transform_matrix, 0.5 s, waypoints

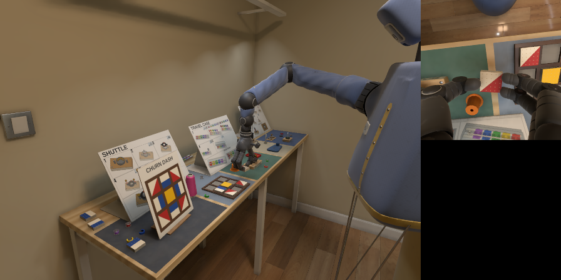R 618 -322 58, 1 0 -100, 47 88 1, 37, tips 0 -30 159, 15 29 160, -15 29 160. Base. Camera 466 905 579, 26 -92 -29, -96 -27 0
matrix: -0.885 0.466 0.008 0.618 0.466 0.885 0.004 -0.322 -0.005 0.007 -1.000 0.058; gripper: 0.037; thumb: 0.000 -0.030 0.159; index: 0.015 0.029 0.160; middle: -0.015 0.029 0.160
base: 0.000 0.000 0.000

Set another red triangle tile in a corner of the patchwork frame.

matrix: -0.996 -0.093 0.004 0.653 -0.093 0.996 0.003 -0.300 -0.004 0.002 -1.000 0.099; gripper: 0.022; thumb: 0.000 -0.028 0.158; index: 0.015 0.026 0.159; middle: -0.015 0.027 0.159
